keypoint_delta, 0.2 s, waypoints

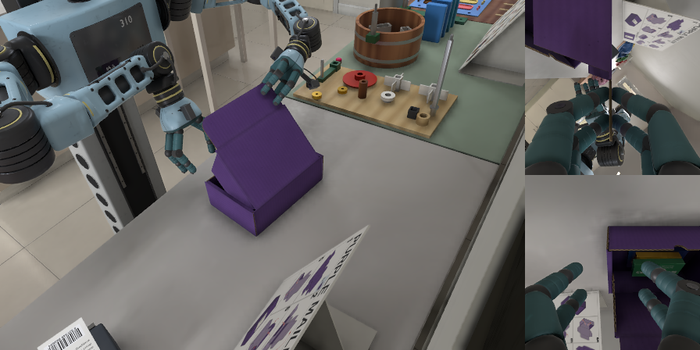R -180 543 664, 32 90 -29, 68 -1 73, 65, tips 18 -41 131, 19 40 131, -19 41 131, -19 -40 131. L -22 474 784, -46 25 -85, 53 -69 -49, 0, tips 19 4 130, 19 -9 130, -19 -9 130, -19 5 130. Base. Camera 1486, -6 67 74, 100 8 0

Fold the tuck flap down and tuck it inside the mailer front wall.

R482495472496504504492506519t500500500i500500500m500501500r500500500 L500500500503498498498504502t500486492i500523487m500522487r500478487 B500500500
